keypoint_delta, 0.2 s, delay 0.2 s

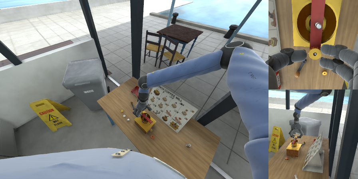R 58 788 393, -1 100 0, -72 -1 -70, 26, tips 0 -24 158, 15 24 160, -15 24 160. Camera 958, 0 77 64, 100 0 0

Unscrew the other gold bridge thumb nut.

R501500497503500503497500496t500499500i500500500m500500500
